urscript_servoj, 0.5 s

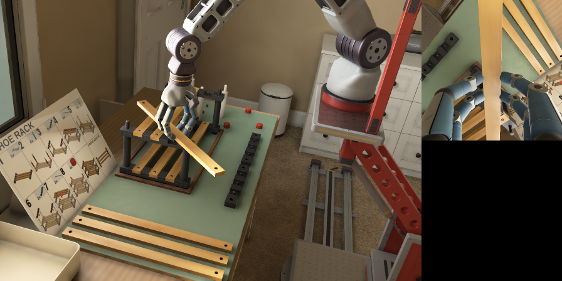R joints -38 45 96 0 39 -11, 641 370 261, 0 0 -100, 66 75 0, 24, tips 18 -19 146, 18 20 146, -18 20 146, -18 -20 146. Torso joints 573. Base. Camera 327 1425 855, 17 -86 -49, -96 -25 11
servoj([-0.6672, 0.7824, 1.6693, -0.0011, 0.6851, -0.1846])
rq_move(207)
set_thumb([0.018, -0.019, 0.146])
set_index([0.018, 0.020, 0.146])
set_middle([-0.018, 0.020, 0.146])
set_ring([-0.018, -0.020, 0.146])
set_torso([0.573])
set_base([0.000, 0.000, 0.0000])

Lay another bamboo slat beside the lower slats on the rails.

servoj([-0.4849, 0.6818, 1.8679, -0.0071, 0.5920, -0.0009])
rq_move(237)
set_thumb([0.018, -0.003, 0.139])
set_index([0.018, -0.005, 0.135])
set_middle([-0.018, -0.005, 0.135])
set_ring([-0.018, 0.004, 0.135])
